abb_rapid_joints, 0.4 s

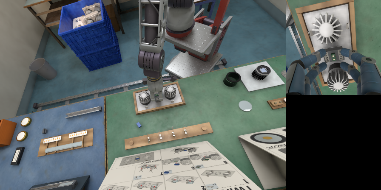R joints -22 32 123 0 26 -20, 703 166 58, 0 0 -100, 74 67 0, 32, tips 18 -24 146, 18 24 146, -18 24 146, -18 -24 146. Torso joints 412. Base. Camera 926 407 655, -25 -43 -87, -66 73 -17
MoveAbsJ [-21.6,31.6,122.8,-0.4,25.8,-20.2], vmax, fine, tool0;
g_MoveTo 32.0;
Set_thumb [18.3,-23.7,146.4];
Set_index [18.4,24.3,146.2];
Set_middle [-18.4,24.0,146.3];
Set_ring [-18.4,-23.9,146.5];
Set_torso [411.5];
Set_base [0.0,0.0,0.0];

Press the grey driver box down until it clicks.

MoveAbsJ [-21.6,31.9,122.8,-0.4,25.5,-15.7], vmax, fine, tool0;
g_MoveTo 7.4;
Set_thumb [18.3,-8.1,141.0];
Set_index [18.4,1.9,139.0];
Set_middle [-18.4,1.5,139.1];
Set_ring [-18.4,-1.0,138.3];
Set_base [-0.1,0.1,0.0];
